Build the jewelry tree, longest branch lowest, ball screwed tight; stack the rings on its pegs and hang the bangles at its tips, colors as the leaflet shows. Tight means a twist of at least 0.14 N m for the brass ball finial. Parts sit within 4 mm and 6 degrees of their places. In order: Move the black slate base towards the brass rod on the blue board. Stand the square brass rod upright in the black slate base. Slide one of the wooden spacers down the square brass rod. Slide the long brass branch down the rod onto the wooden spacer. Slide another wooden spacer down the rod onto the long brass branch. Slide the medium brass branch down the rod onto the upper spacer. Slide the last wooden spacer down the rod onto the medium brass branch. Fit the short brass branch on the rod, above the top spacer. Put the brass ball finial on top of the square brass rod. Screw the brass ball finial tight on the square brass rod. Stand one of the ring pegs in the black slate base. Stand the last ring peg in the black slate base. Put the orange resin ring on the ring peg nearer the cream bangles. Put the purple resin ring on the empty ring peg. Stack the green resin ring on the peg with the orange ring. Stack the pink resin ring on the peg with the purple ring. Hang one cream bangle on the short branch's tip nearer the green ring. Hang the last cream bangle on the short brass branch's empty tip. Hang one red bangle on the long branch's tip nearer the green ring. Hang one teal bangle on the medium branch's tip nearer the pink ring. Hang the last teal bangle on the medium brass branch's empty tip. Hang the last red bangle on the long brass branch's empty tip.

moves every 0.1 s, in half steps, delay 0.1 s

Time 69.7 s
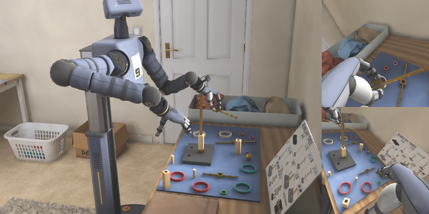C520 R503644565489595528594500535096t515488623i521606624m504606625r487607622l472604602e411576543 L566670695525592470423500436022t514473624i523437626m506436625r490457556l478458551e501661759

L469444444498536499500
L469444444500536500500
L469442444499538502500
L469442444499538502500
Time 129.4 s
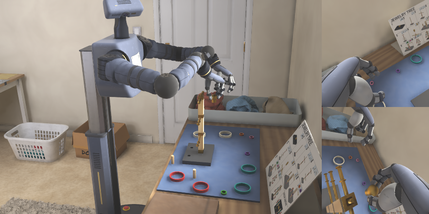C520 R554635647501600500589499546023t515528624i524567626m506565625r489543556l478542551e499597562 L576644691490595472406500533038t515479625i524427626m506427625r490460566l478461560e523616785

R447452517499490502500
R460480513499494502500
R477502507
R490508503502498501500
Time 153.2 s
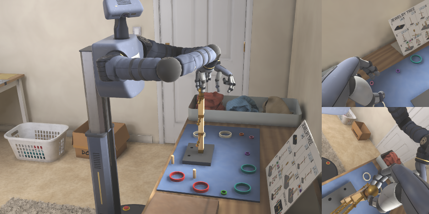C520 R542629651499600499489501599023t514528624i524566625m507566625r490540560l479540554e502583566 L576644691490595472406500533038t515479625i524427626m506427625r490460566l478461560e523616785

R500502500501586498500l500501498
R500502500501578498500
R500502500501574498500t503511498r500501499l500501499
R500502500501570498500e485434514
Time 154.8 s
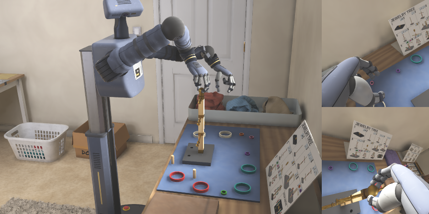C520 R542629651501600500552500415023t515528624i524566625m506566625r490542556l478542551e508550600 L576644691490596472406500533038t515479625i524427626m506427625r490460566l478461560e523616785

Rt500499500i500502500m500501500
Rt500498500i500503500m500503500
Rt501497500i500504500m500504500
R500502500500498500500t501497500m500504500
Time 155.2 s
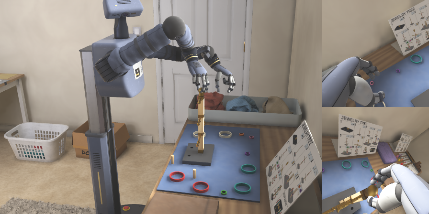C520 R542629651500600500542500409027t514526624i524568625m506568625r490542556l478542551e509550604 L576644691490596472406500533038t515479625i524427626m506427625r490460566l478461560e523616785

Ri500502500
Rt500498500r500499501l500499501
Ri500501500m500501500r500499504l500500503
R500502500500494500500l501498505
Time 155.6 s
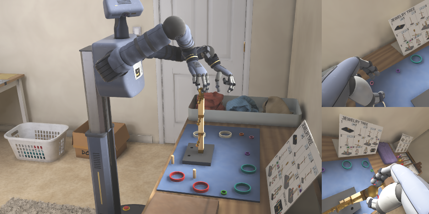C520 R542629651500600500543500410033t515523624i524571625m506571625r490542557l478541552e509550604 L576644691490595472406500533038t515479625i524427626m506427625r490460566l478461560e523616785

R500504500500482500500t500499500r500499507l500499503
R500506500500458500500l501498504
R498504499500424500500i500501500r500499505
R498502499500402500500r500500502l501499503e469494421
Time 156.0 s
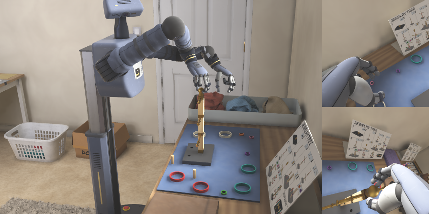C520 R542630651500600500563500423034t515522624i524571625m506572625r490540564l478539557e509550601 L576644691490595472406500533038t515479625i524427626m506427625r490460566l478461560e523616785

R497502498502396501500r500500501
R498502496502394501500l500500502e456514399
R500502497500394500500l500500501
R500502500501398498500e452528411
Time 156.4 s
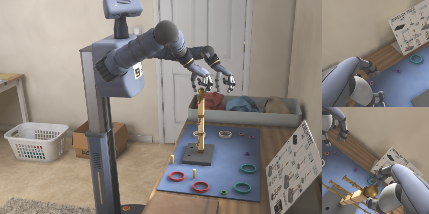C520 R541629651499600499600501491035t515522624i524572625m506572625r490540566l479539559e502552582 L576644691490595472406500533038t515479625i524427626m506427625r490460566l478461560e523616785

R500504500503408500500e456522429
R500502500502416501500e463514449
R500502500502424501500
R503502500503430500500
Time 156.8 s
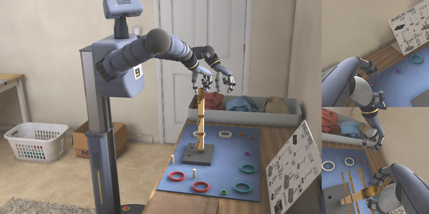C520 R541630651500600499586501550035t515522624i524572625m506572625r490540566l478539560e493557567 L576644691490596472406500533038t515479625i524427626m506427625r490460566l478461560e523616785

R503502500503434500500e499550472
R502502501500430500500e515586474
R501504498500424500500
R500504497502422501500
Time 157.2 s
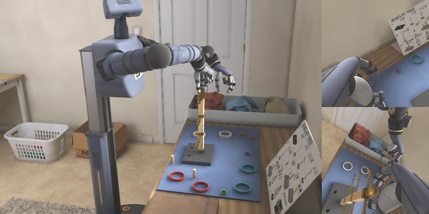C520 R541629651500600499543501590035t515522624i524572625m506572625r490540566l478539560e493569561 L576644691490596472406500533038t515479625i524427626m506427625r490460566l478461560e523616785

R500502500500412500500
R499502502500402500500
R500504503500398500500e553536555
R502504501500394500500
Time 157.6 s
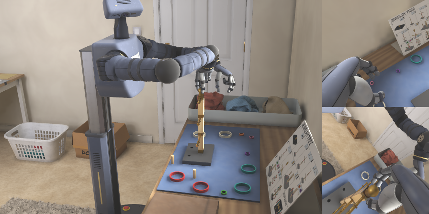C520 R541629651500600500485500599035t515522624i524572625m506572625r490540566l478539560e501584565 L576644691490596472406500533038t515479625i524427626m506427625r490460566l478461560e523616785

R500502500500392500500e557504583
R499502502498392499500t500503500i500498500m500498500
R499502502497394498500t500505500i500496500m500495500
R499504502497396500500t500505500i500496500e534476584
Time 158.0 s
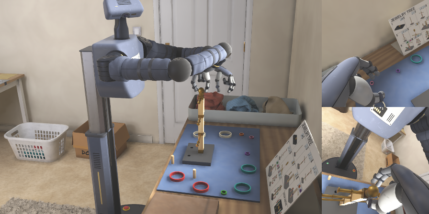C520 R542629651500600501413499549033t515523624i524571625m506571625r490540566l478539560e513587581 L576644691490596472406500533038t515479625i524427626m506427625r490460566l478461560e523616785

R500502500497428500500t500504500i500496500m500495500e521460561
R501502498497468498500t500499500i500496500m500501500
R500502497497500498500i500495500m500501500
R500502497498520499500t500502500i499500500m500499500
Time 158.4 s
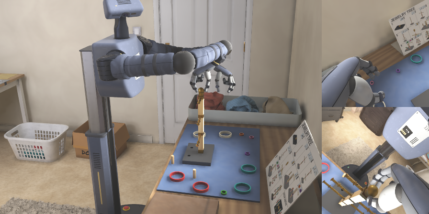C520 R541629652500600501400500508027t515525625i524566625m506567625r490540566l478539560e518584593 L576644691490595472406500533038t515479625i524427626m506427625r490460566l478461560e523616785

R501504498498554499500t500509498i499500499m500496499r500500499l500500499
R501504498500586500500t501510498m500496499r500500497l501500497
R500502497500604500500i500497499m500496499
R497502498500608500500t502508498i500496499r500500497l501501497e451492413
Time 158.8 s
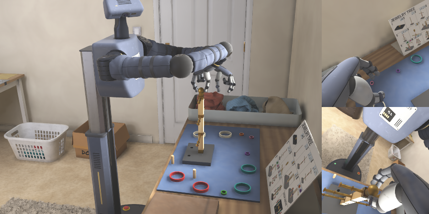C520 R542630651500600500416500554024t514528624i524567625m506567625r490540564l479539558e515585585 L576644691490595472406500533038t515479625i524427626m506427625r490460566l478461560e523616785

R498502499500608500500t502509498i499495499m500495498r500500497l501501497
R500502500501608498500t502510498m500494498e441470425
R500500500501606498500i499495499r500500497l500500498
R497500500501602498500r500501497l500500498
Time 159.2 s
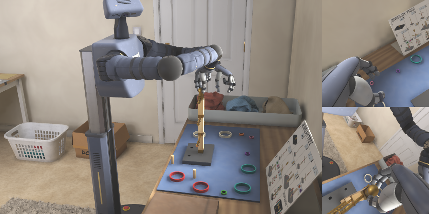C520 R542630651500600499481501598024t515528624i524567625m507566625r490540561l479540554e503582568 L576644691490595472406500533038t515479625i524427626m506427625r490460566l478461560e523616785

R499502502501592498500l500500498e453436469
R499500502501580498500
R499500502501572498500t502511497r500501498l500501499
R500502500501568498500e481428516
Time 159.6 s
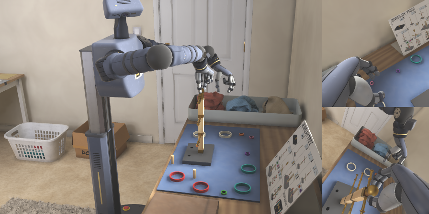C520 R542630651500600499546501589023t515528624i524566625m507566625r490541558l479540552e494570561 L576644691490596472406500533038t515479625i524427626m506427625r490460566l478461560e523616785

R500502500500568500500e490442520
R499502502500568500500r500501499l500501499e504472521
R499500502500572500500
R500500500500580500500
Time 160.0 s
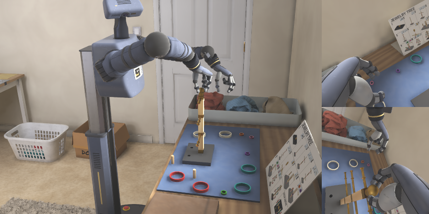C520 R541630651500600500584501555023t515528624i524567625m507566625r490542556l478541551e492560565 L576644691490596472406500533038t515479625i524427626m506427625r490460566l478461560e523616785

R502502501500588500500
R500502503500598500500
R500500503498604499500e543464595
R502500501498608499500
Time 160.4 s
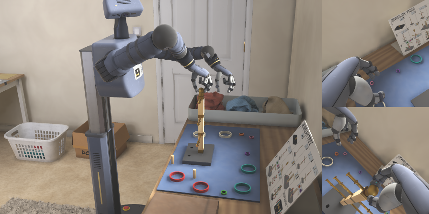C520 R541630651499600501599501489023t515528624i524567625m507566625r490542556l478542551e500555577 L576644691490596472406500533038t515479625i524427626m506427625r490460566l478461560e523616785

R500502500497610500500e537480601
R498502499499608502500
R497500500499604502500t502508498i499496499m499495498
R497500500499566502500t501503500i500498500m500498500e514500548
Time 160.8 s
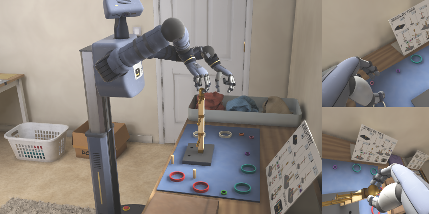C520 R542630651501600500560500420023t515528624i524567625m507566625r490542556l478542551e508551597 L576644691490596472406500533038t515479625i524427626m506427625r490460566l478461560e523616785

Rt500499500i500501500m500501500
Rt500498500i500502500m501502500
R498502499t500497500i500504500m500503500
Rt500497500i500504500m500504500
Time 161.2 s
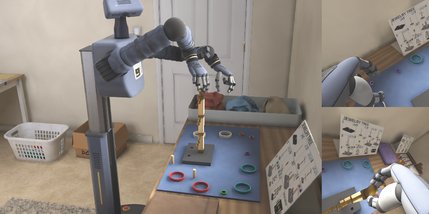C520 R542629651500600500544500410027t515526624i524568625m507568625r490542556l478542551e510552603 L576644691490596472406500533038t515479625i524427626m506427625r490460566l478461560e523616785

Ri500502500
Rt500498500r500499501l500499501
R498502499500496500500m500501500r500497503
R498502499500462500500r500498506l501498505
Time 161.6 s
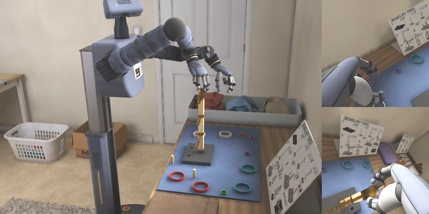C520 R542629651500600500544500410033t514523624i524571625m507571625r490542557l478541551e510552604 L576644691490595472406500533038t515479625i524427626m506427625r490460566l478461560e523616785

R498502499500424500500t501499500i500501500l501499504
R498502499500406500500l501498504e470490424
R498502499502400501500r500500502l500500504
R498502499502400501500r500500502l500500504e458510406
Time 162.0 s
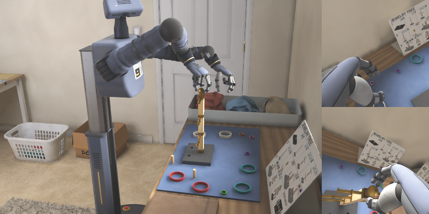C520 R542630651500600499586500449035t515522624i524572625m507572626r490540562l479539556e507551594 L576644691490595472406500533038t515479625i524427626m506427625r490460566l478461560e523616785

R500502500501400498500r500500502
R500502500501400498500r500500502e453526407
R498502499502402501500r500500502
R500502497502412501500e459516441
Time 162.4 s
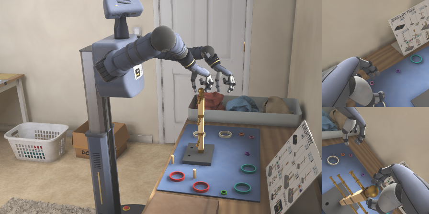C520 R541630651500600499598501522035t515522624i524572625m507572626r490540565l478539560e498556574 L576644691490595472406500533038t515479625i524427626m506427625r490460566l478461560e523616785

R501502498503424500500
R502502501503428500500
R502502501503432500500
R502502501501434498500e506558479
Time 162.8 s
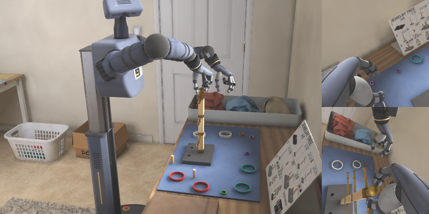C520 R541630651500600499569501573035t515522624i524572625m507572626r490540566l479539560e492561564 L576644691490595472406500533038t515479625i524427626m506427625r490460566l478461560e523616785

R501502498500432500500
R501504498500426500500
R500502500500418500500
R499502502500410500500
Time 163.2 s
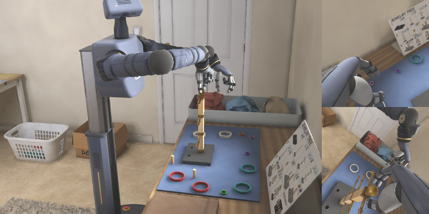C520 R542630651500600500522500598035t515522624i524572625m507572626r490540566l479539560e495574561 L576644691490596472406500533038t515479625i524427626m506427625r490460566l478461560e523616785

R500502503500404500500e549540545
R502504501500402500500
R500504500500400500500e556514572
R500502500497400500500
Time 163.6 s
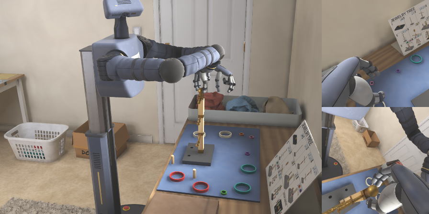C520 R542629651500600500460500592035t515522624i524572625m507572626r490540566l479539560e505585569 L576644691490596472406500533038t515479625i524427626m506427625r490460566l478461560e523616785

R499502502497400500500t500502500i500499500m500498500
R499502502498400499500t500505500i500496500m500494500e543492585
R500504500498402499500e532472580
R500502500497428498500t500504500i500496500m500494500e518464556
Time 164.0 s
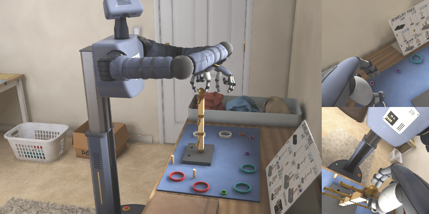C520 R542629651500600501405499530029t515525624i524570625m507568626r490540566l479539560e515586586 L576644691490596472406500533038t515479625i524427626m506427625r490460566l478461560e523616785

R500502500496466499500t500499500i500496500m500497500
R500502497497498500500i500496500m500500499
R501502496498518499500i500495500
R501502496498550499500i500495500e487494465
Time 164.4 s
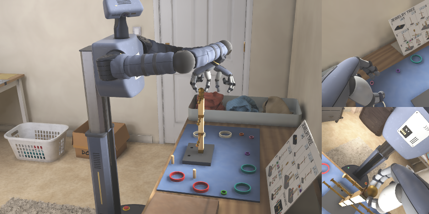C520 R541629651499600500401499510026t515524625i524565625m507565625r490540566l479539560e518583594 L576644691490595472406500533038t515479625i524427626m506427625r490460566l478461560e523616785

R501504498498584499500t500505499i499499500m500497500
R500502500500602500500t501510498i499499499m500495499r500501498l500500498
R498502499501608498500t501514497i499498498m499493498r500500497l501500497
R498502499501610498500e444486412
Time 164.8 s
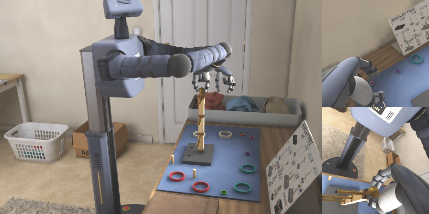C520 R542630651500600499426500567024t515526624i524564625m507566625r490540565l478539559e513584582 L576644691490595472406500533038t515479625i524427626m506427625r490460566l478461560e523616785

R498502499501608498500t502511498i499496499m499492498r500500497l501501497
R500502500501606498500r500500497e440462434
R500502500501602498500l500500498
R500502500503592500500t501511497r500500497l500500498e452434471
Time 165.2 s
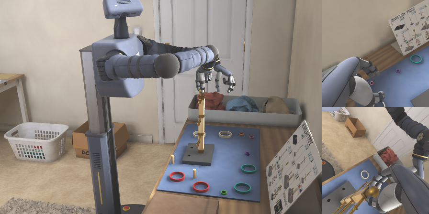C520 R542630651500600499498501600023t515527624i523563625m506565626r491540561l479540555e501579565 L576644691490595472406500533038t515479625i524427626m506427625r490460566l478461560e523616785

R500502500503578500500
R500502500500570500500i500497499m500493497r500501497l500501498
R499502502500568500500t500507499i500498500m500494498l500501498
R499502502500566500500r499501498
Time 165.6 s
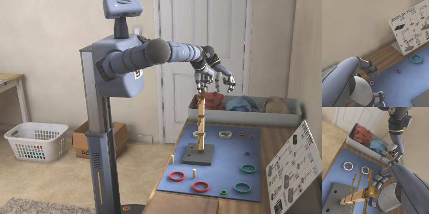C520 R542630651500600500554501584023t515527624i523563625m506565626r491541558l479541553e493565562 L576644691490596472406500533038t515479625i524427626m506427625r490460566l478461560e523616785

R497502500500566500500r499501499l500501499e500470517
R500502500500568500500t501508498i500499499e513506510
R501502498500576500500
R501502498500586500500t501510497i500498499m500493497r500502499
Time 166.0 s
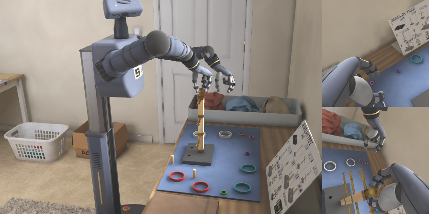C520 R541630651499600500588501547023t515526624i524563625m506565626r490542557l478542552e493558566 L576644691490596472406500533038t515479625i524427626m506427625r490460566l478461560e523616785

R500502503498594499500
R499502504498602499500t501511498i499497500m500492497l500500499
R500502503500608500500e542468600
R500502500500610500500
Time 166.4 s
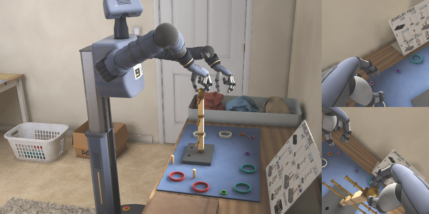C520 R542630651500600500597500476023t515527624i523563625m506565626r490543556l478542551e501554580 L576644691490596472406500533038t515479625i524427626m506427625r490460566l478461560e523616784

R498502499499608502500t501511497e533486595
R498502499499608502500t501510497
R499502502499580502500t500505499i500499500m500496499
Rt500499500i500501500m500501500
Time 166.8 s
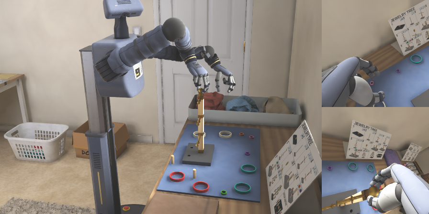C520 R542629651501600500551500414023t515527624i523563625m506565626r490543556l478542551e509551600 L576644691490596472406500533038t515479625i524427626m506427625r490460566l478461560e523616785

R498502499t500498500i500502500m500502500
Rt500497500i500503500m500503500
Rt500496500i500504500m500504500
Rt500496500i500506500m500505500r500498502l500499502
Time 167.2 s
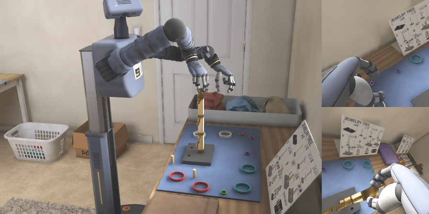C520 R542629651500600500545500411028t515524624i523566625m506568626r490543556l478542551e510552603 L576644691490596472406500533038t515479625i524427626m506427625r490460566l478461560e523616785

Rt500498500i500505500r500499503l500499503
Rr500498507l501498506
R500504500500492500500r500500505l501500504
R498504499500478500500r500499503l500500502
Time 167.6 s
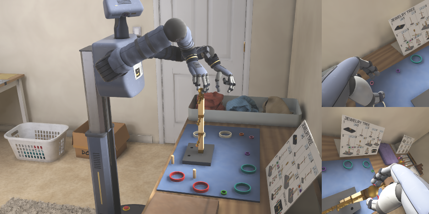C520 R542630651500600500546500411036t515521624i523571625m506572626r490541561l478540555e510552603 L576644691490595472406500533038t515479625i524427626m506427625r490460566l478461560e523616785

R498504499500456500500r500500502l500500502
R500502500500430500500r500500502e476486452
R500502500500416500500r500500502
R498502499500412500500r500500502l500500501
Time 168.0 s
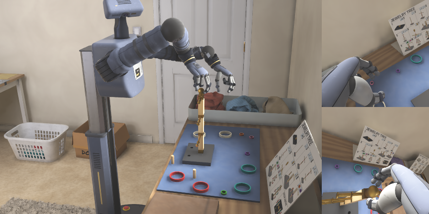C520 R542630651500600499577500437036t515521624i523571625m506572626r490541564l478540558e508551597 L576644691490595472406500533038t515479625i524427626m506427625r490460566l478461560e523616785

R498502499502412501500e464508415
R498502499502412501500r500499501l501500501
R498502499503412500500r500499501e457522417
R500504500503412500500t500501500i500499500m500498499l501499501
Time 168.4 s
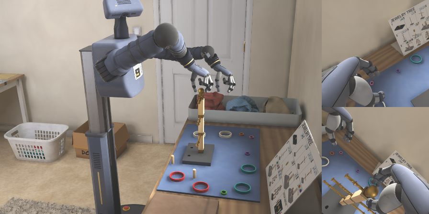C520 R541630651499600499600501499036t515521624i523571625m506572626r490541566l479540559e501554580 L576644691490595472406500533038t515479625i524427626m506427625r490460566l478461560e523616785

R500502500501416498500t500505500i500495500m500494499
R500502500500422500500
R501502498502434501500t500505500i500495500m500495500e477514467
R503502500502460501500t500505500i500495500m500496500
